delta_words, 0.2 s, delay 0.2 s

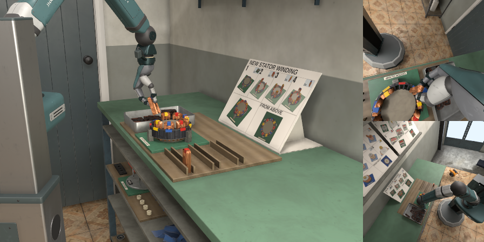R -108 314 1280, 50 80 -33, -67 60 43, 7, tips 15 37 124, 24 59 125, 6 59 125. Base. Camera 462, 0 29 96, 100 1 0

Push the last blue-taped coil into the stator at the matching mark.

R down 18 cw 1 close 7t500507498i500496499m500496498 B500500500
